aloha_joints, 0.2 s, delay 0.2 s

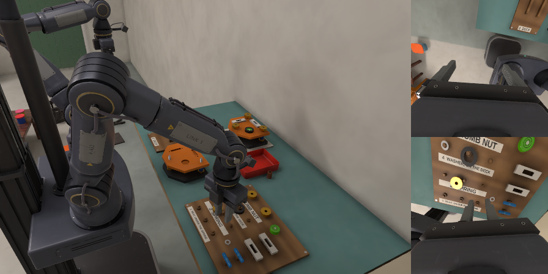R joints 20 12 1 110 -23 54 -27, 377 -360 68, 0 1 -100, 36 -93 -1, 26. L joints -3 -28 -12 104 -26 99 -7, 203 381 276, 0 0 -100, 10 -100 0, 110. Torso joints 430. Base. Camera 107 -821 663, 35 77 -54, 91 -40 2
[-0.055, -0.490, -0.211, 1.818, -0.455, 1.732, -0.127, 1.00, 0.343, 0.206, 0.013, 1.915, -0.405, 0.945, -0.471, 0.24, 0.430, 0.000, 0.000, 0.000]

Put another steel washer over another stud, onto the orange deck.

[-0.055, -0.490, -0.211, 1.819, -0.455, 1.732, -0.127, 1.00, 0.435, 0.240, -0.032, 1.868, -0.384, 0.910, -0.612, 0.24, 0.430, 0.000, 0.000, 0.000]
